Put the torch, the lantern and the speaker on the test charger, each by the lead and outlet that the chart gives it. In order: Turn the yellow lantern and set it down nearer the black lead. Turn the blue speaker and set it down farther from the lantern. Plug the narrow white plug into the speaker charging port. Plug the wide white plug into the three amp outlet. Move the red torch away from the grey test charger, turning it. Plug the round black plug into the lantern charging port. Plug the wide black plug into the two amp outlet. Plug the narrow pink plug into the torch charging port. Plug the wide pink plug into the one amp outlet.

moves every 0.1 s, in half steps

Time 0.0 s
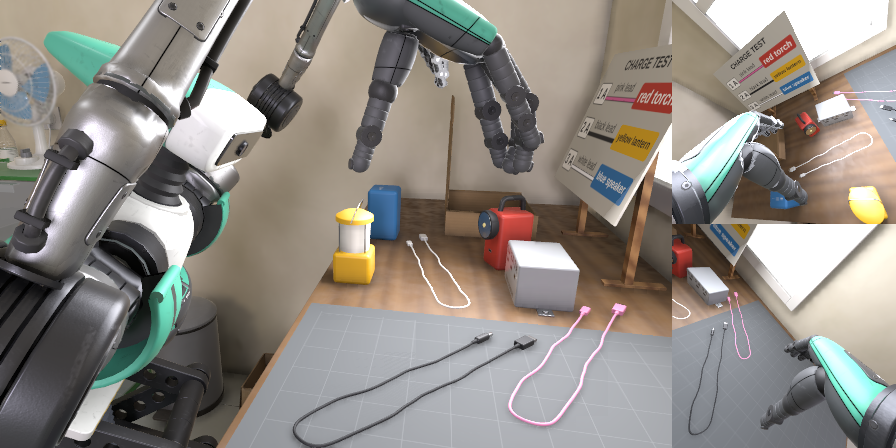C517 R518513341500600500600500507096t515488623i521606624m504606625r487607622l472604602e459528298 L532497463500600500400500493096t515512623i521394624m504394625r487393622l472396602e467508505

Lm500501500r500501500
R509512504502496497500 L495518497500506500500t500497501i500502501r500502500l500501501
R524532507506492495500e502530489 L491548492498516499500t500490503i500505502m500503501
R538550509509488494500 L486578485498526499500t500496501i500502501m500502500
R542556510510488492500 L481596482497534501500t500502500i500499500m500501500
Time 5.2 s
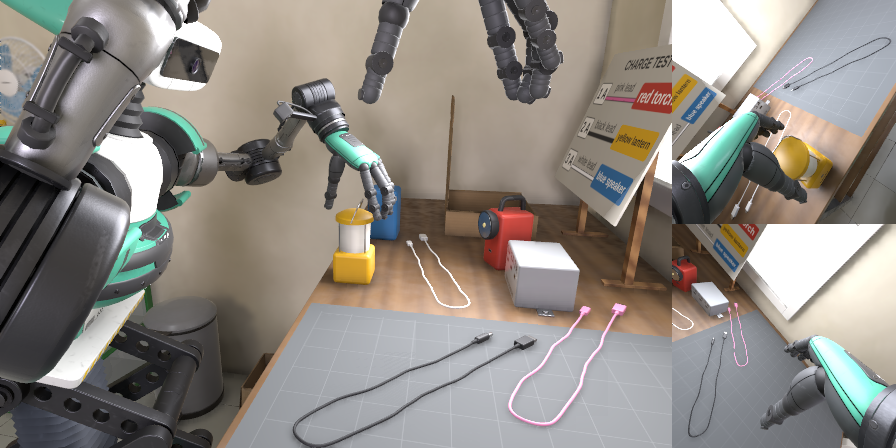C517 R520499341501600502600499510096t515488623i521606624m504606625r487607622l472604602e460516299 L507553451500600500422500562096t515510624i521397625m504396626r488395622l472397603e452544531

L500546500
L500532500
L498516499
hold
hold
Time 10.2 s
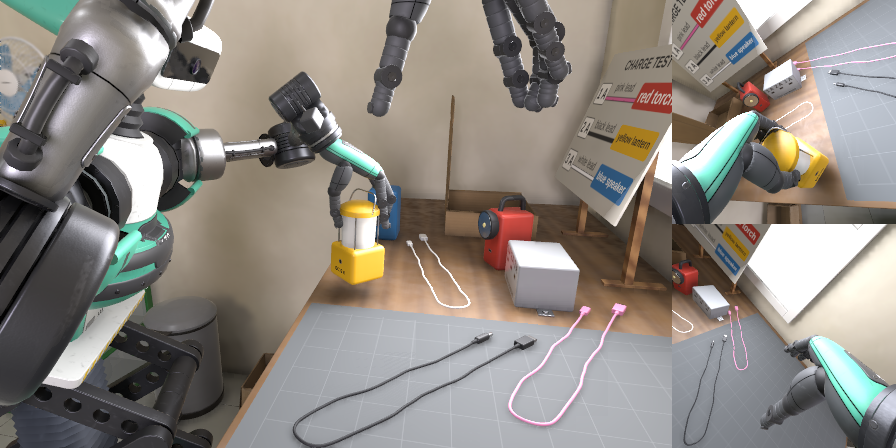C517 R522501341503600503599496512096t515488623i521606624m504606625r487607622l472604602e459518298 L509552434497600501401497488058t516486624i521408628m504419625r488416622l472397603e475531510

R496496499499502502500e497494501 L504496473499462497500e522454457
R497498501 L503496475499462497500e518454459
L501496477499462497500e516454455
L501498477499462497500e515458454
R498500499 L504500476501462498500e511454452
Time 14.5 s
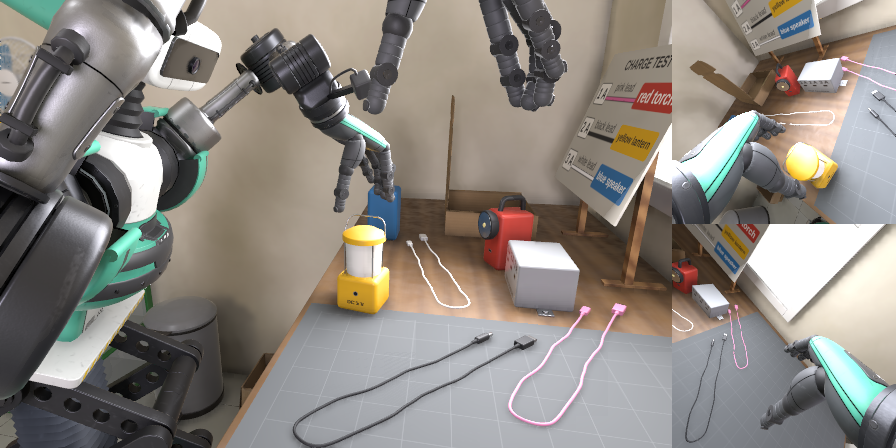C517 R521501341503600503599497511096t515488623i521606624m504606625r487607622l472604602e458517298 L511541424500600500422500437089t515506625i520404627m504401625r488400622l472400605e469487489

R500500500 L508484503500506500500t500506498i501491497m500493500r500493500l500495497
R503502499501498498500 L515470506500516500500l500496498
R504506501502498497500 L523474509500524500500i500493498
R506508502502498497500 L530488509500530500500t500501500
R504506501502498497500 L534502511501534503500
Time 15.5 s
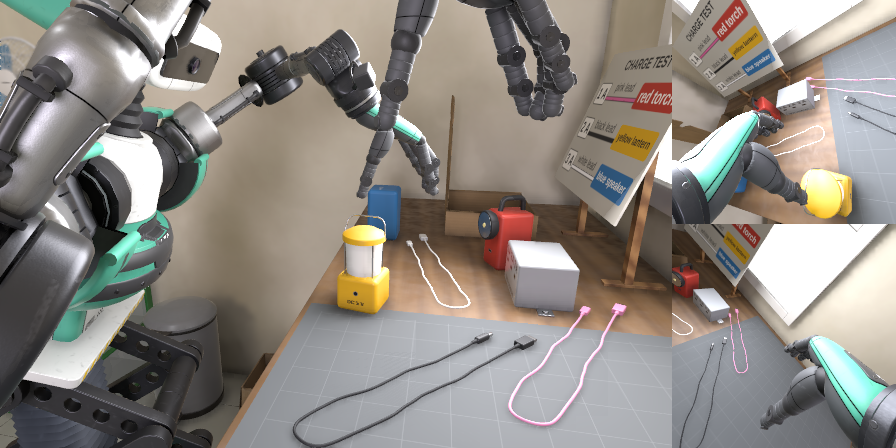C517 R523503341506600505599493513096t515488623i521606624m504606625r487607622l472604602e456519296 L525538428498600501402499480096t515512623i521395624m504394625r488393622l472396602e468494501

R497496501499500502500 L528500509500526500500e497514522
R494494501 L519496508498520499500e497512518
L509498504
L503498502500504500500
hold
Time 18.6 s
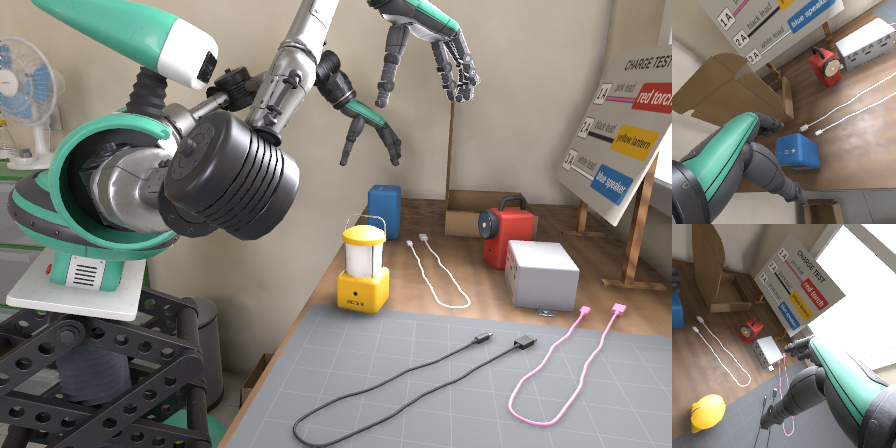C517 R529503414504600506593494536096t515488623i521606624m504606625r487607622l472604602e476519355 L519539505498600501400498493096t515512623i521395624m504394625r488393622l472396602e436502563

L537500521499538497500
L535502519499538497500e505520506
L532512517498532499500
L525520513498526499500
L516524509498518499500
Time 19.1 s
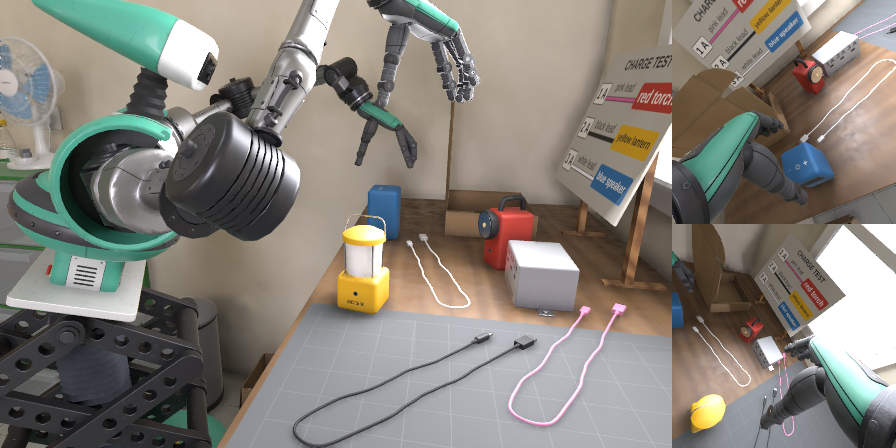C517 R529503414504600506593494536096t515488623i521606624m504606625r487607622l472604602e476519355 L527541510499600500402499521096t515512623i521395624m504394625r488393622l472396602e437508565

L508522503
L502514501500502500500
L500506500
hold
hold
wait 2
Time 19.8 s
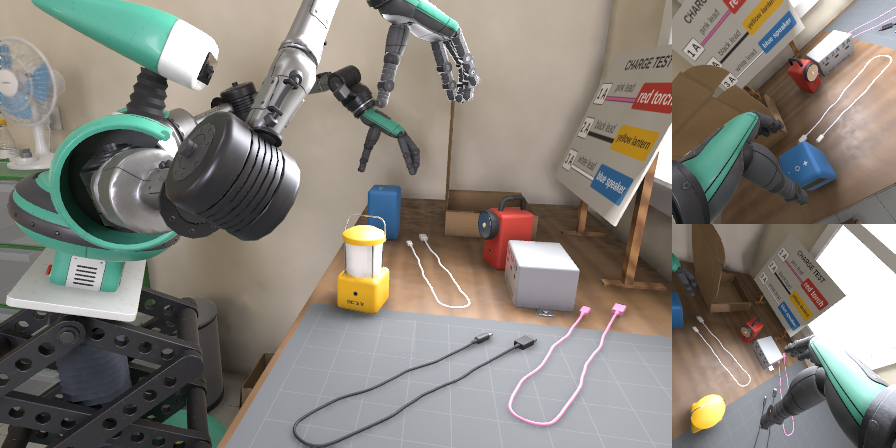C517 R529502414504600506593494536096t515488623i521606624m504606625r487607622l472604602e476519355 L529545511500600500404500526096t515512623i521395624m504394625r488393622l472396602e438510566

hold
L499498502
hold
L499498502
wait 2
L498512503
L495526507500502500500
L494542508
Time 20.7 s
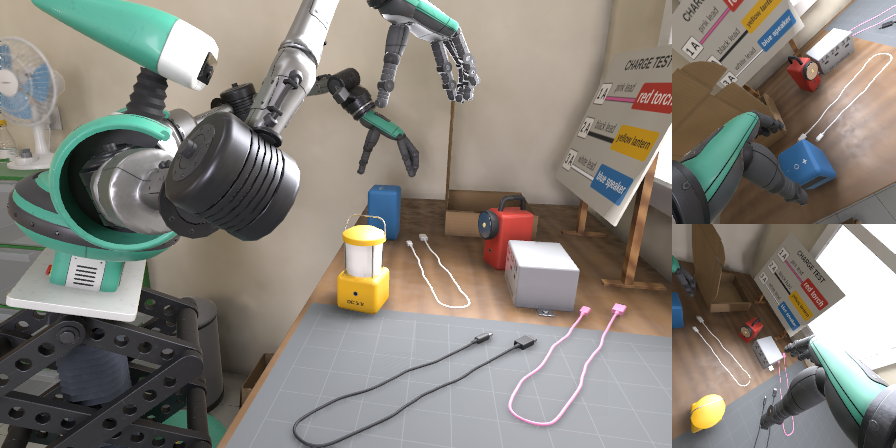C517 R529502414504600506593494536096t515488623i521606624m504606625r487607622l472604602e476519355 L528547511500600500404500527096t515512623i521395624m504394625r488393622l472396602e437511567

L495548507
L496554502e492516512
L497554501e494512508
L498542499
L500532500
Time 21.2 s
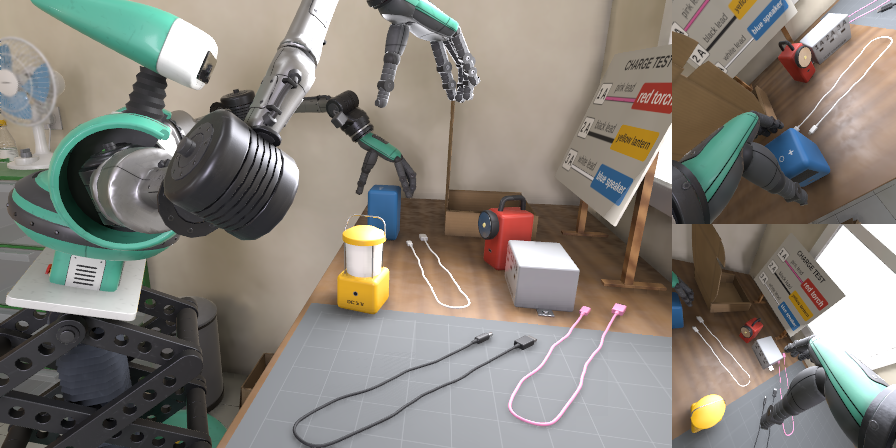C517 R529502414504600506593494536096t515488623i521606624m504606625r487607622l472604602e476519355 L528558512500600500404500527096t515512623i521395624m504394625r488393622l472396602e436515569

L500514500
hold
hold
Lt500492501i500503501m500503500r500503500l500502501
Lt500490501i500505501m500505500r500505500l500503502
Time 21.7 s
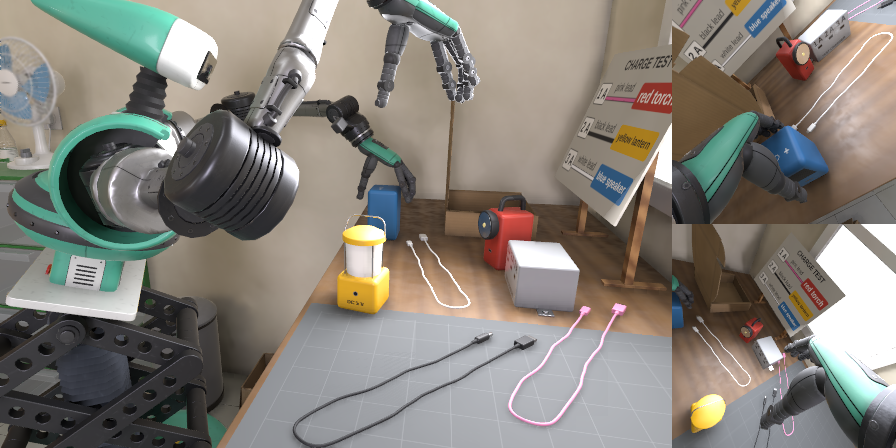C517 R529502414504600506593494536096t515488623i521606624m504606625r487607622l472604602e476519355 L528561512500600500404500527096t515507624i521396625m504396625r488395622l472397603e436516569

L500500500m500505500
Lt500493500i500505500m500505500r500504500
Lt500493500i500505500m500505500r500504500l500503502
Lt500493500i500505500m500505500r500504500l500504502
Lt500492500i500505500m500505500r500504500
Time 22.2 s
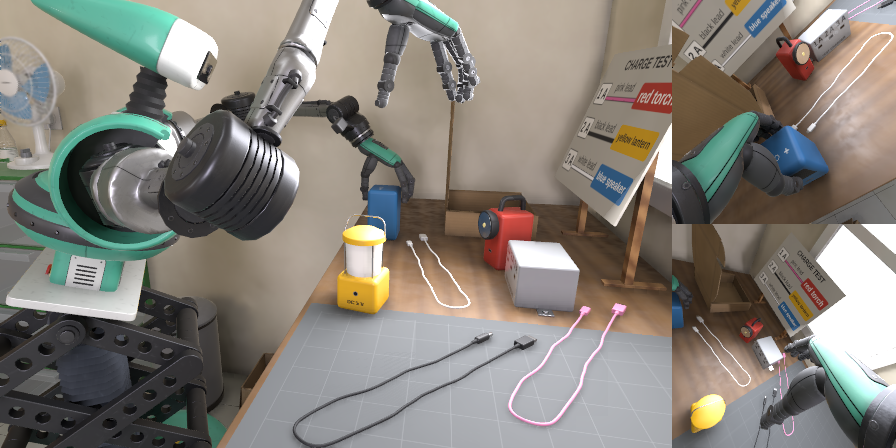C517 R529502414504600506593494536096t515488623i521606624m504606625r487607622l472604602e476519355 L528561512500600500404500527076t515495624i521405626m504404625r488402622l472402606e436516569

Lt500491500i500504500m500505500r500504500l501502501
Lt500497500i500504500m500505500r500504500l501502501
Li500504500m500505500r500505500l500502501
Li500504500m500505500r500505500l500504502
Lt500499500i500505500m500505500r500505500l500504502
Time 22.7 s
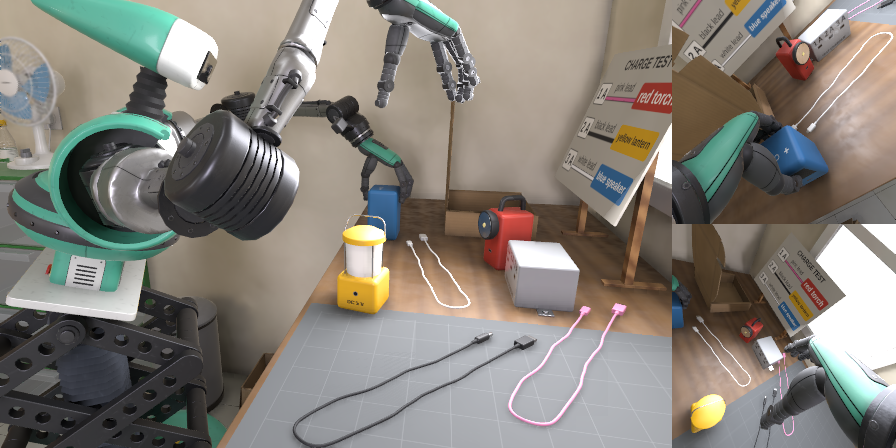C517 R529503414504600506593494536096t515488623i521606624m504606625r487607622l472604602e476519355 L528561512500600500404500527068t515494624i521411625m504411625r488410622l472406607e436516569

Li500499500m500505500r500505500l500504502
Lt500487500i500505500m500502500r500506500l500507502
Lt501474498i500511500m500505500l500506501
Lt502464494i500517499m500508499
Lr500504500l500501500
L500498500i500517499m500509499l500502500
L500496500499500497500
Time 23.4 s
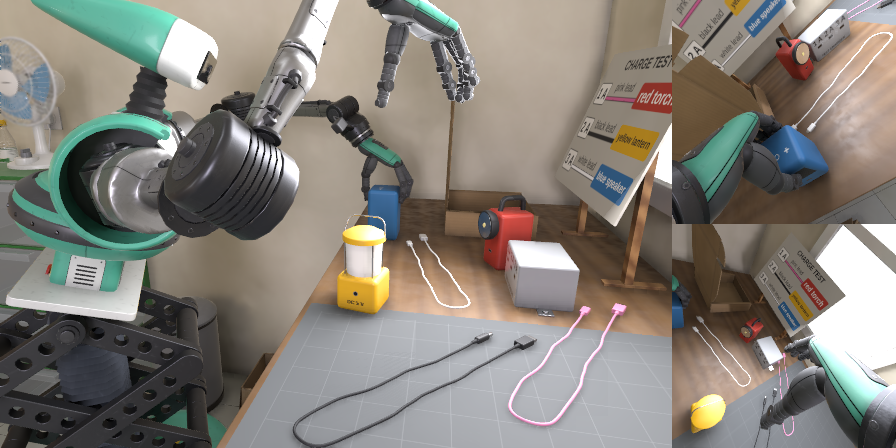C517 R529502414504600506593494536096t515488623i521606624m504606625r487607622l472604602e476519355 L528561512499600500404499527064t516492624i521412625m504412625r488413622l472412609e436516569

L500492500
L500486500r500505500l500503501
L500478500
L500474500
L498480499t499466494i500518499l501501500
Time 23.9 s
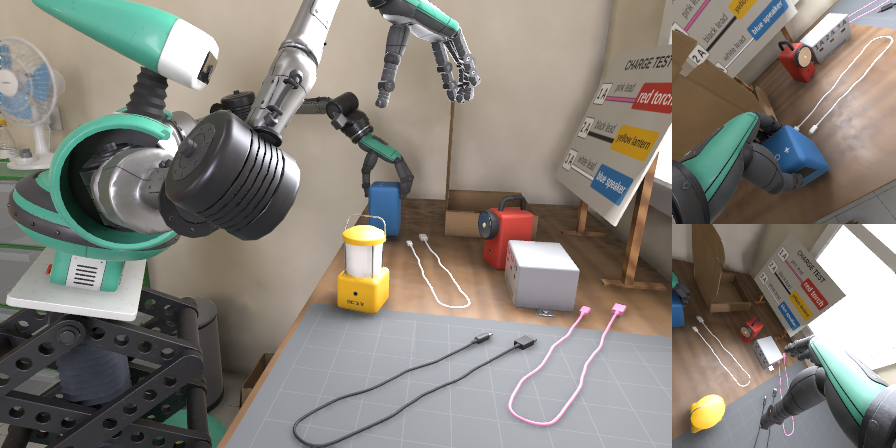C517 R529503414504600506593494536096t515488623i521606624m504606625r487607622l472604602e476519355 L528559512501600500404501527064t517492625i521412625m504412625r487413622l472414609e436515569

L498488499
hold
hold
hold
L500484507502490501500t498466494
L500474517502480501500
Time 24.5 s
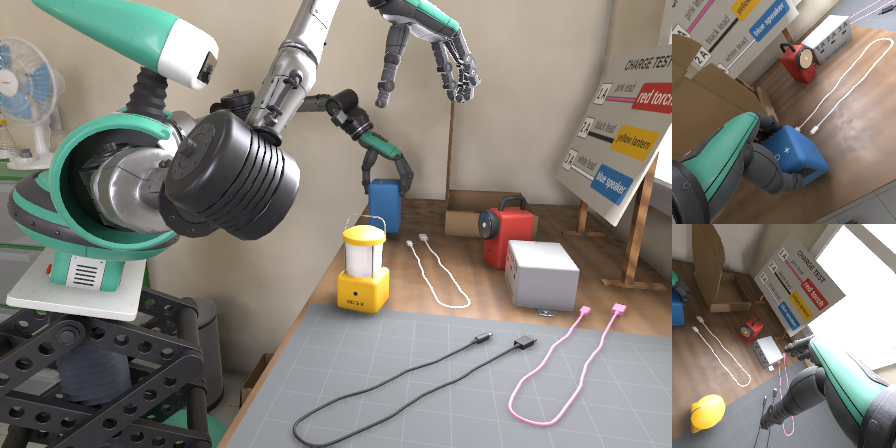C517 R529503414504600506593494536096t515488623i521606624m504606625r487607622l472604602e476519355 L528557513500600500403500525064t517492625i521412625m504412625r487413622l473413609e436514569

L500472524500470500500
L500484529500466500500
L500492532500464500500
L502498533502462501500e498484496
L502500533502462501500e499484494
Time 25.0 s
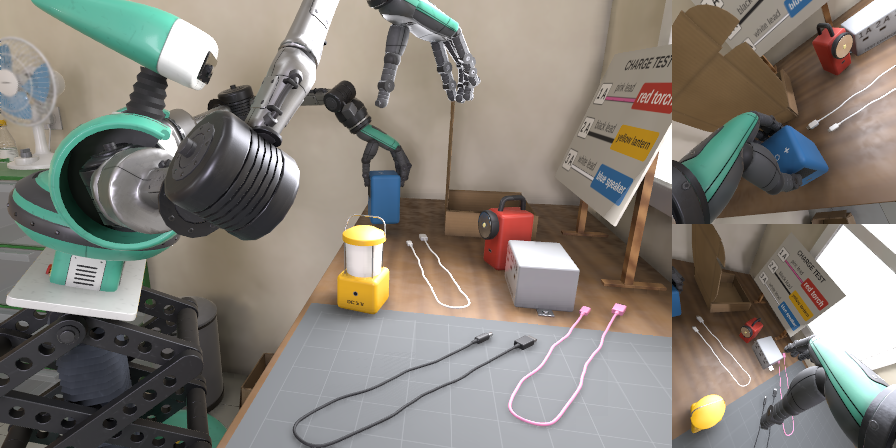C517 R529503414504600506593494536096t515488623i521606624m504606625r487607622l472604602e476519355 L528554520499600500400499497064t516492625i521413625m504412625r487413622l473413609e435511569

L503498531502462501500e502486494
L503500531500462500500e506492492
L504500532500462500500e503494495
L504500532500462500500e506492492
L506498531500462500500e508490488
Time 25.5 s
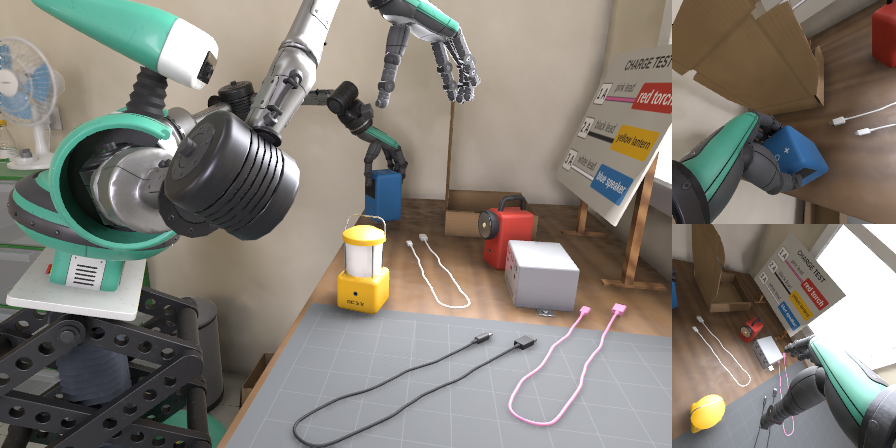C517 R529502414504600506593494536096t515488623i521606624m504606625r487607622l472604602e476519355 L529555528499600499407499464064t516492625i521413625m504412625r487413622l473413609e436509567

L505496528500462500500
L508498527500462500500t498466494m501509499r501505500l499502501
L510492528501462498500
L508492527501462498500
L507492525501464498500
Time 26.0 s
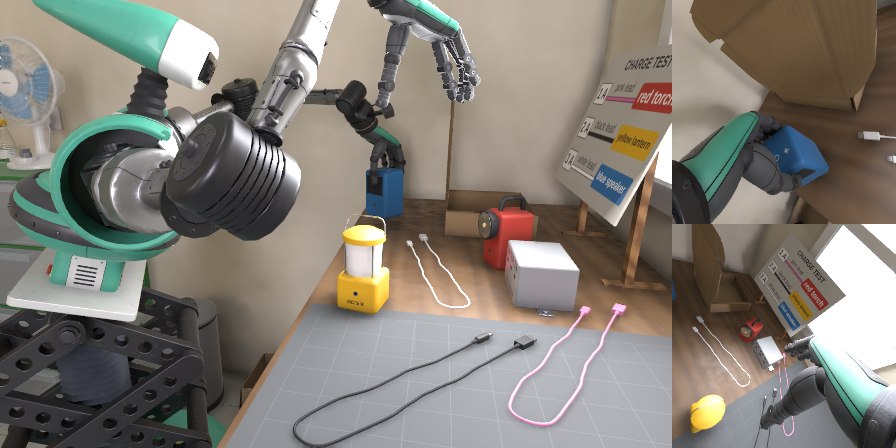C517 R529502414504600506593494536096t515488623i521606624m504606625r487607622l472604602e476519355 L531555535499600499422499438064t515492625i521413625m504412625r488413622l472413609e439507564

L509492526501464498500r501504500l501501500
L510494524501462498500e519492476
L509492526501462498500e521490473
L509492523502462501500e523494470
L507496525502462501500e524502473
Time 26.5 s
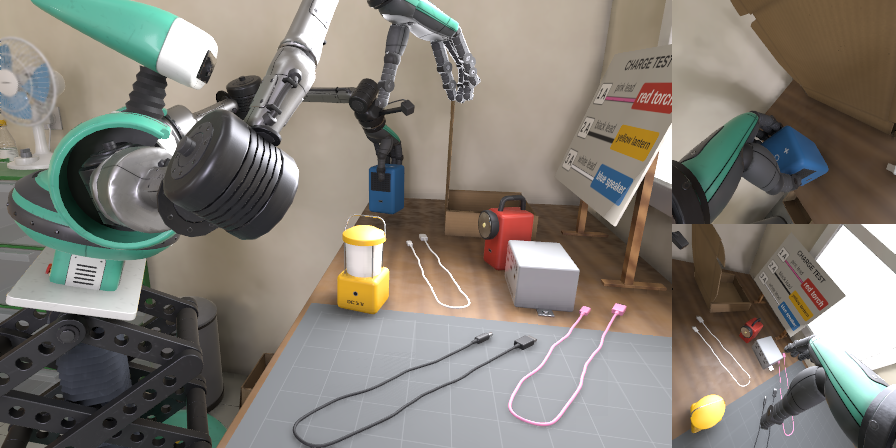C517 R529503414504600506593494536096t515488623i521606624m504606625r487607622l472604602e476519355 L533554542500600499449499414064t515492625i521413625m504412625r488412622l473412609e444506558

L510500524503462499500e522502472
L509502526503464499500
L506512519500470500500
L504518512500480500500
L503520507501490498500t501466494i499517499l499503501
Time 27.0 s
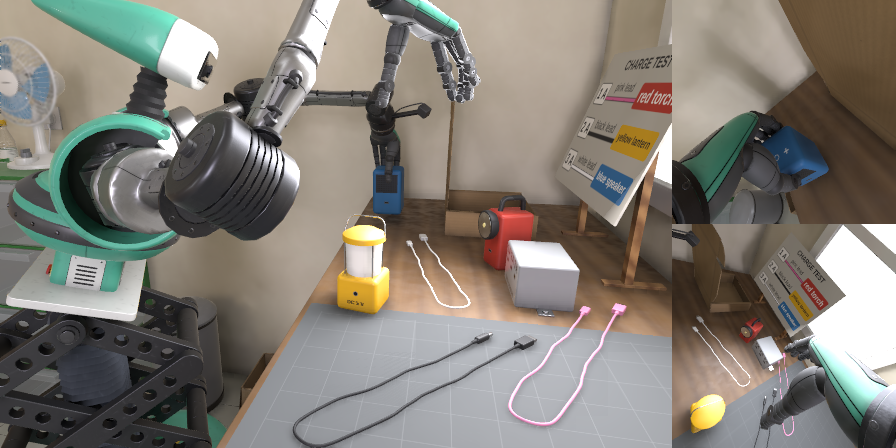C517 R529503414504600506593494536096t515488623i521606624m504606625r487607622l472604602e476519355 L536557547500600500474500403064t514492625i521413625m504412625r488412622l473412609e449508552

L501516503
L498514499
L498512499
L498510499
L499506502
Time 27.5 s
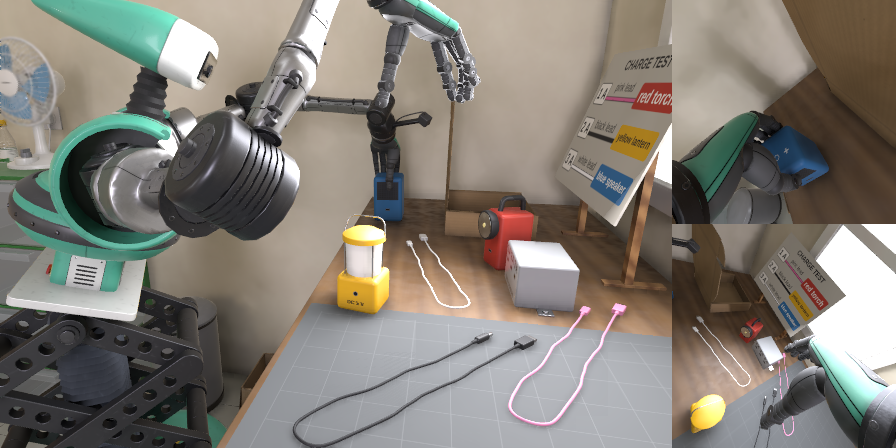C517 R529503414504600506593494536096t515488623i521606624m504606625r487607622l472604602e476519355 L536561547500600500476500403064t515492625i521413625m504412625r488412622l472413609e450510553

Ll501501500
hold
L498498499
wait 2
L498500499t499483499i500509500m500505500r500502500
Lt500501500i500501500m500501500r500501500l499500500
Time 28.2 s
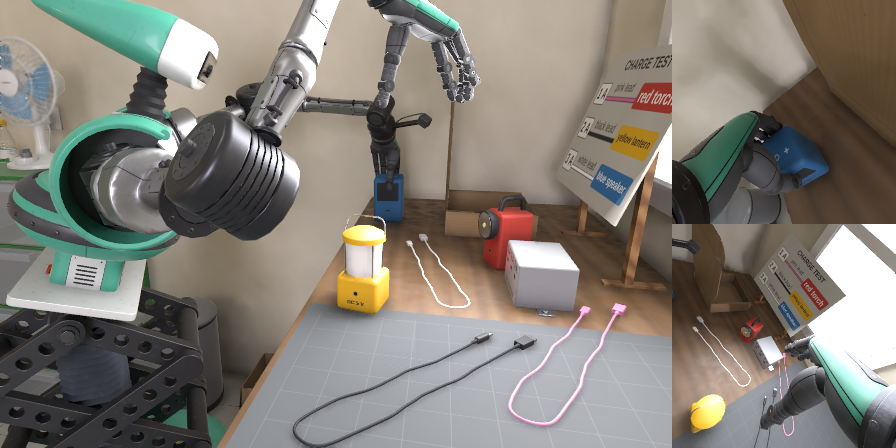C517 R529503414504600506593494536096t515488623i521606624m504606625r487607622l472604602e476519355 L536561547501600500476500403065t516492625i521412625m504412626r488412622l473412609e450511553

Li500499500m500499500r500499500l500499500
Lt500501500i500498500m500498500r500498500l500498500
Lt499501500i500498500m500497500r500497500l500497500
Lt500502500i500498500m500497500r500497500l501499500
Lt500509500i500492500m500492500r500492500l500494498
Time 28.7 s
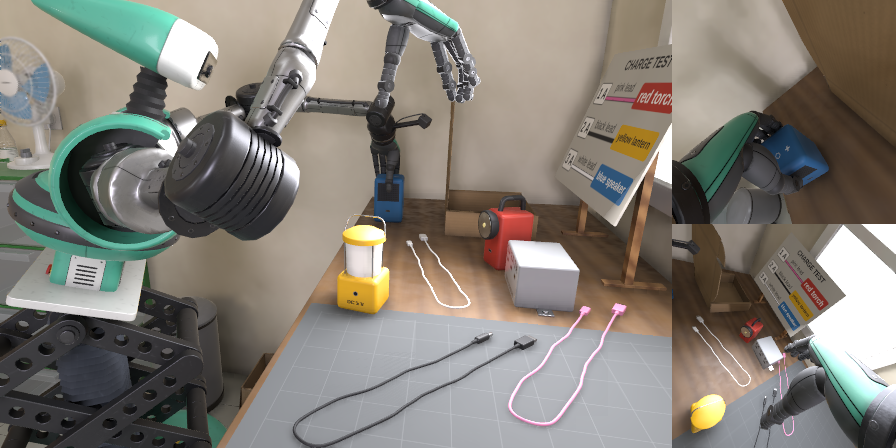C517 R529503414504600506593494536096t515488623i521606624m504606625r487607622l472604602e476519355 L536562547500600500476500403073t516496625i521408625m504408626r488409622l473408608e450511553

Lt500513500i500487500m500488500r500489500l501494497
Lt499511499i500492500r500489500l500488494
Li500497500m500496500r500495499l499492496
hold
Li500501500m500501500l499499499
L499492502
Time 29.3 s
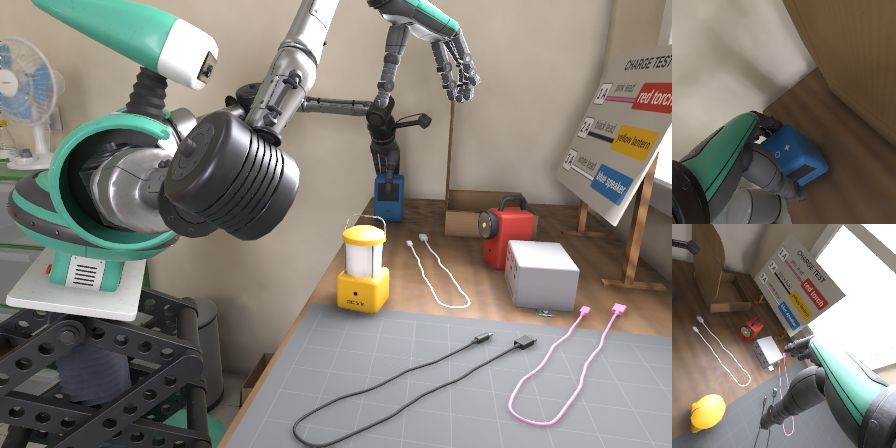C517 R529503414504600506593494536096t515488623i521606624m504606625r487607622l472604602e476519355 L536562547500600500476500403096t515508624i521398625m504398626r488398621l473400605e450511553

L499482502
L500464500
L498446499e500476490
L498432499e499468484
L498428499
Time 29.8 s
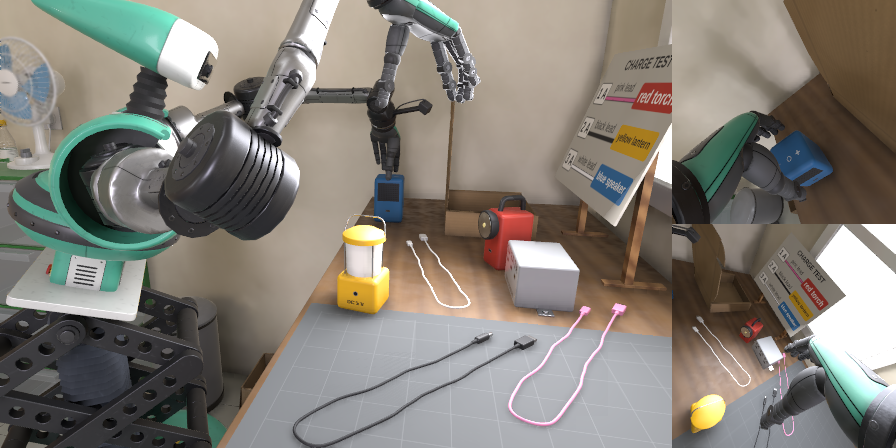C517 R529502414504600506593494536096t515488623i521606624m504606625r487607622l472604602e476519355 L536552548500600500476500403095t515508624i521399625m504398626r488397621l473402605e449506551

L498438499
L500452500
L500472500
L500486500
hold
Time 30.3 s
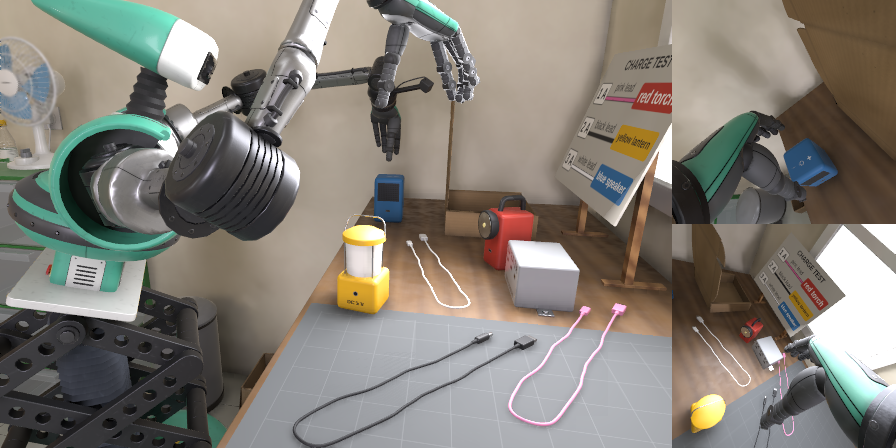C517 R529502414504600506593494536096t515488623i521606624m504606625r487607622l472604602e476519355 L536542547500600500476500403095t515508624i521399625m504398626r488397621l473402605e449503549

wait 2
Ri499500500m500493500r500499500
Ri497500500m500467494r500480501l501492504
Ri495500500m501445473r501448487l503463506
Rm502451457r502438457l507439486
Ri497500500m502474462r502460448l506448460
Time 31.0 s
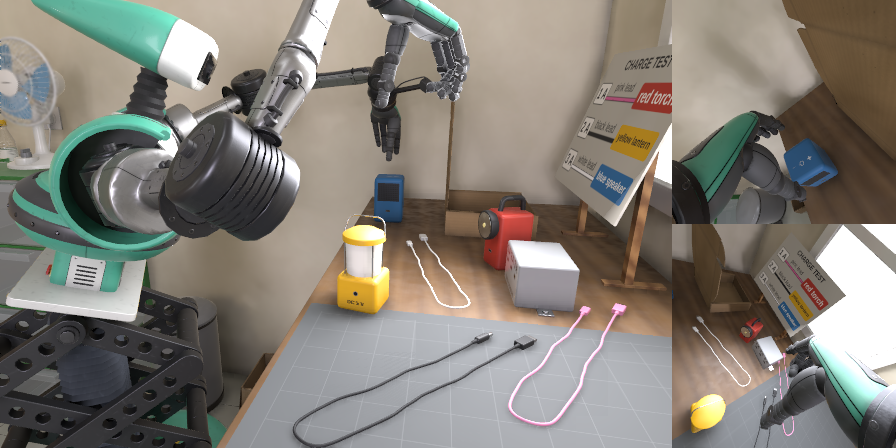C517 R529503414504600506593494536075t515488623i517604624m505551598r489552605l475563606e476519355 L536542547500600500476500403095t515508624i521399625m504398626r488397621l473402605e449503549

Rr502488463l504475456
Rm500498493r501499488l500497472
Rm500500495r500500498l500500492
Rm500500496r500500498l501500498
Rr500500498l501500498 Li499499500m500506500r499502500
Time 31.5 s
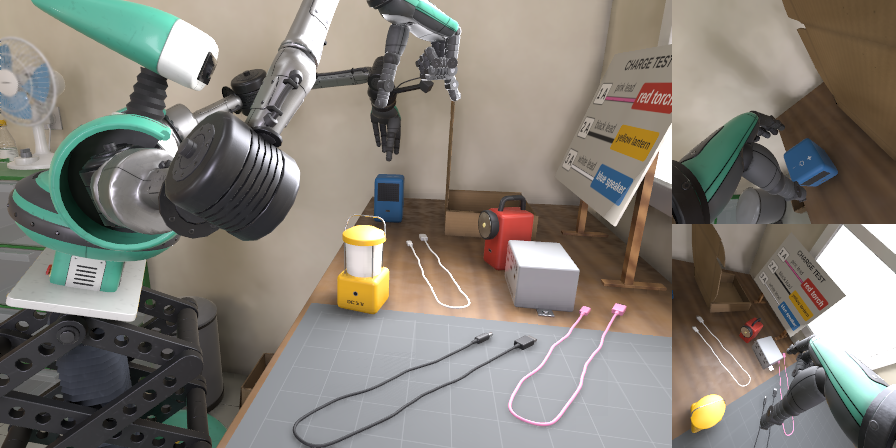C517 R529502414504600506593494536072t515488623i515605624m506544575r490540569l479538562e476519355 L536542547500600500476500403095t515508624i521399625m504398626r488397621l473401605e449503549

Rr500500498l500501498 Lt500501500i497498499m500529493r499521500l499503502
Rr500500498 Lt500503500i495497499m501551472r501551484l502533502
Lt500503500m502546456r503556458l506557482
Lt500502499i497498499m503524463r502534451l506550457
Lm502507482r501511465l502522455
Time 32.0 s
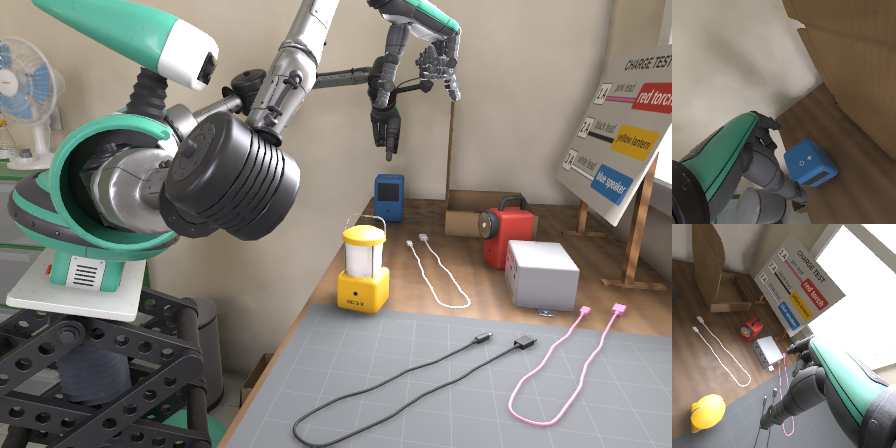C517 R529502414504600506593494536072t515488623i515605624m506544575r490540566l479539560e476519355 L536542547500600500476500403072t515511623i516395624m506453589r489457591l478451597e449503549

Lm500502493l501503476
Lm500501494r500500495l500499492
Lr500500498l500499497
Lm500500498l501500498
Ll501500499
hold
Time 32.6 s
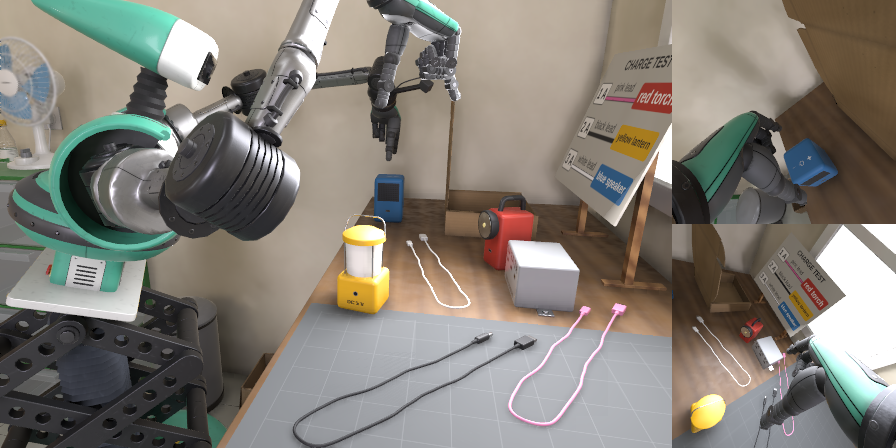C517 R529502414504600506593494536072t515488623i515605624m506544575r490540566l479539560e476519355 L536542547500600500476500403070t515512623i515397625m506457574r490460567l479461560e449503549

hold
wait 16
R495500511498506503500t500502501i500494502 L494470498500502500500t500492502i500502501
R489502524495512507500t500507501i500488501 L487446498500506500500t500489502i500505501
R481504545492522512500t500512501i500486500 L476444496498512499500i500505501
R475510561489528516500t500514501i500489496e526464540 L469468496497518498500t500494500i500506500
